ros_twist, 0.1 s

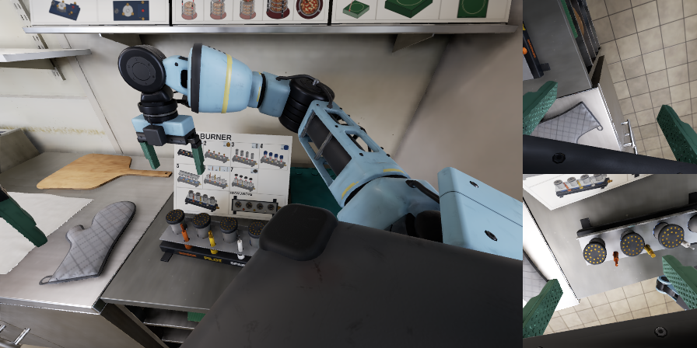R 506 -268 283, 1 0 -100, -91 -41 -1, 110. L 431 31 339, 0 0 -100, 0 100 0, 110. Base. Head -55 36. Camera 119 -72 537, 46 -66 -59, -82 -57 0

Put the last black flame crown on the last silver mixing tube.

right_twist: {linear: {x: -0.008, y: -0.011, z: -0.003}, angular: {x: 0.00, y: 0.00, z: 0.00}}
right_gripper: {position: 0.110}
left_twist: {linear: {x: 0.000, y: 0.000, z: 0.000}, angular: {x: 0.00, y: 0.00, z: 0.00}}
left_gripper: {position: 0.110}
cmd_vel: {linear: {x: 0.000, y: 0.000}, angular: {z: 0.00}}
head: {pan: 0.00, tilt: 0.00}
